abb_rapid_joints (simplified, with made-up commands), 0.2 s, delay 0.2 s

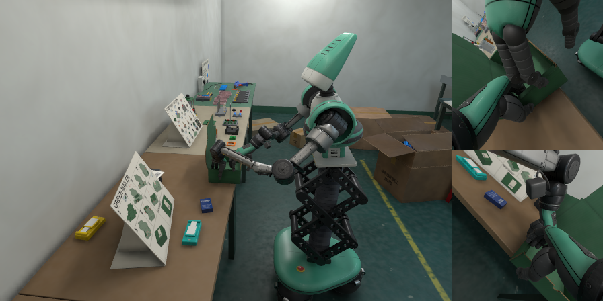R joints 46 6 -65 106 5 -88 52, 437 129 89, 12 4 -99, 94 31 12, 59, tips 15 9 124, 21 85 125, 4 83 122, -12 85 122, -28 87 109. L joints 49 30 -38 79 73 -82 -67, 543 139 39, 11 9 -99, 2 100 9, 4, tips 16 -40 122, 21 -60 125, 5 -59 124, -12 -58 121, -28 -58 109. Torso joints 258. Base. Camera 319 1517 824, 13 -90 -41, -99 -14 0
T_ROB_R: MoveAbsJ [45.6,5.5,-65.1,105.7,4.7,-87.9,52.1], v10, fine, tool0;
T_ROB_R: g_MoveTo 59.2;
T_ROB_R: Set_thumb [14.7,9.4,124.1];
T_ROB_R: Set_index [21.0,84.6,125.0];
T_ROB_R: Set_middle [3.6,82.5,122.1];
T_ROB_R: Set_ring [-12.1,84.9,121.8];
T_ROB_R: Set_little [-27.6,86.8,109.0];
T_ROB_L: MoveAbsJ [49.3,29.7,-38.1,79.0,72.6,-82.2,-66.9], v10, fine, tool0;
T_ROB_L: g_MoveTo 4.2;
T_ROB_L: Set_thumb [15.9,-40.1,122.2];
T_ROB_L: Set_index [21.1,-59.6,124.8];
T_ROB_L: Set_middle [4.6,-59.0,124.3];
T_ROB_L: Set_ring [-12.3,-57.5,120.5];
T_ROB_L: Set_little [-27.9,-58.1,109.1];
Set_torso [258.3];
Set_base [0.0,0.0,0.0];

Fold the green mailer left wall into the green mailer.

T_ROB_R: MoveAbsJ [45.2,5.3,-65.0,103.9,6.2,-87.6,51.7], v40, fine, tool0;
T_ROB_R: g_MoveTo 61.4;
T_ROB_R: Set_thumb [14.8,9.5,124.2];
T_ROB_R: Set_index [20.9,85.2,125.0];
T_ROB_R: Set_middle [4.9,86.9,128.8];
T_ROB_R: Set_ring [-12.1,85.1,121.8];
T_ROB_R: Set_little [-27.6,86.9,109.0];
T_ROB_L: MoveAbsJ [49.5,29.6,-38.1,78.7,72.7,-82.3,-67.0], v10, fine, tool0;
T_ROB_L: g_MoveTo 8.8;
T_ROB_L: Set_thumb [15.7,-37.1,122.7];
T_ROB_L: Set_index [21.3,-61.0,125.0];
T_ROB_L: Set_middle [4.5,-61.9,124.7];
T_ROB_L: Set_ring [-12.4,-60.3,120.7];
T_ROB_L: Set_little [-28.0,-60.7,109.1];
Set_base [0.0,0.1,0.0];
